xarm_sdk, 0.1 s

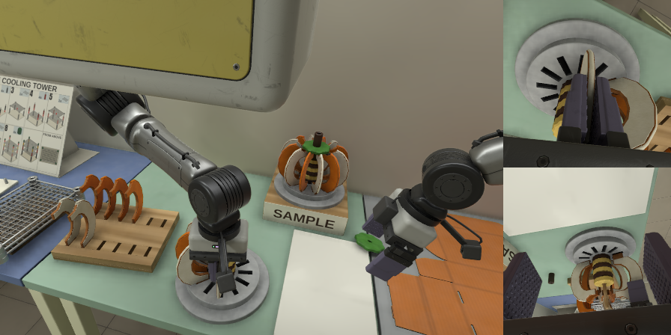R 181 -312 196, 0 34 -94, -100 0 0, 94. L 103 -44 132, 0 0 -100, -25 97 0, 6. Base. Camera -245 -170 577, 84 19 -52, 25 -97 6
right.set_servo_cartesian([181.1, -312.4, 195.7, -179.8, 19.9, -90.1])
right.set_gripper_position(848)
left.set_servo_cartesian([102.8, -43.8, 132.5, 179.9, 0.2, -165.6])
left.set_gripper_position(56)
base.move(0.0, 0.0, 0.0)

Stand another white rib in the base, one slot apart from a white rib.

right.set_servo_cartesian([180.9, -312.2, 195.6, -179.8, 19.9, -90.1])
left.set_servo_cartesian([102.8, -43.8, 123.5, 179.9, 0.2, -165.6])
left.set_gripper_position(2)
